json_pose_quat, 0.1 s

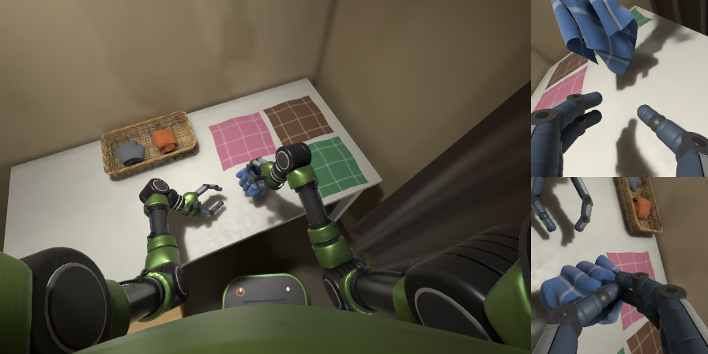R 508 24 1001, 55 56 -62, 70 9 71, 0, tips 0 -5 143, 12 4 145, -12 7 146. L 473 163 866, 40 -82 -41, -81 -11 -57, 40, tips 0 29 145, 12 -28 147, -12 -27 147. Base. Head -3 62. Camera 97 -3 1724, 47 -2 -88, -5 -100 0
{"right": {"position": [0.508, 0.024, 1.001], "rotation": [0.068, 0.517, 0.736, 0.431], "gripper": 0.000, "thumb": [0.000, -0.005, 0.143], "index": [0.012, 0.004, 0.145], "middle": [-0.012, 0.007, 0.146]}, "left": {"position": [0.473, 0.163, 0.866], "rotation": [0.118, 0.523, -0.656, 0.531], "gripper": 0.040, "thumb": [0.000, 0.029, 0.145], "index": [0.012, -0.028, 0.147], "middle": [-0.012, -0.027, 0.147]}, "base": [0.000, 0.000, 0.000], "head": [-0.052, 1.082]}

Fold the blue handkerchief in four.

{"right": {"position": [0.508, 0.024, 1.005], "rotation": [0.071, 0.515, 0.736, 0.433], "thumb": [0.000, -0.003, 0.142], "index": [0.012, 0.002, 0.144], "middle": [-0.012, 0.003, 0.144]}, "left": {"position": [0.473, 0.162, 0.867], "rotation": [0.122, 0.530, -0.646, 0.535], "middle": [-0.012, -0.028, 0.147]}}
